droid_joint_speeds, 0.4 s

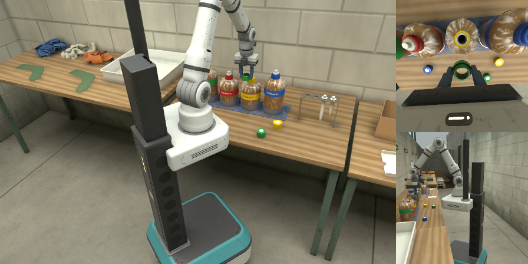R joints -25 22 120 -1 38 -8, 465 187 226, 1 0 -100, 56 -83 1, 44. Torso joints 530. Base. Camera -425 -978 966, 36 72 -60, 87 -49 -8

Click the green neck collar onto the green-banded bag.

[-0.49, -0.05, -0.22, 0.01, 0.25, 0.48, 0.69, 0.000, 0.000, 0.000, 0.000]
